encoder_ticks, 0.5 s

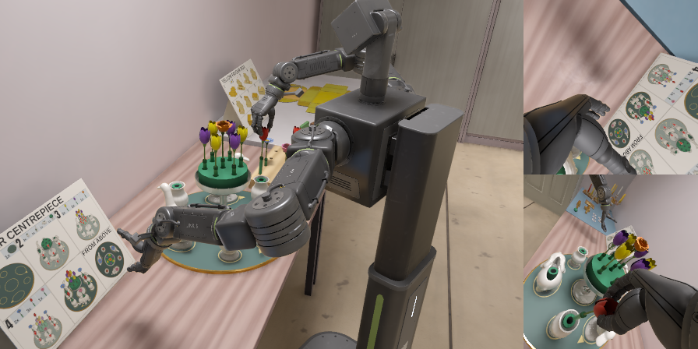R joints 107 46 -106 112 114 -48 -25, 453 -64 264, 0 0 -100, 14 99 0, 22, tips 13 20 105, 20 55 106, 5 55 106, -8 35 49, -18 34 45. L joints 83 119 -109 121 60 -29 -153, 359 543 165, 96 17 -22, 21 3 98, 81, tips 13 12 103, 17 -91 104, 4 -92 105, -11 -92 102, -23 -90 84. Torso joints 754. Base. Camera -456 1015 864, 57 -67 -48, -75 -66 3
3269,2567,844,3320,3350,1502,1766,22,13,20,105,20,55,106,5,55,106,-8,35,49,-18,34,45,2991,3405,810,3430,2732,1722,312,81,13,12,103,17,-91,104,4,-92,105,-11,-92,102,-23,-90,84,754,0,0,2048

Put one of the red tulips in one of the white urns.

3263,2564,841,3328,3341,1514,1775,6,13,26,104,19,52,105,5,52,105,-8,35,49,-18,34,45,2991,3405,810,3430,2732,1723,312,81,13,12,103,17,-91,104,4,-91,105,-10,-92,101,-23,-90,85,754,0,0,2048
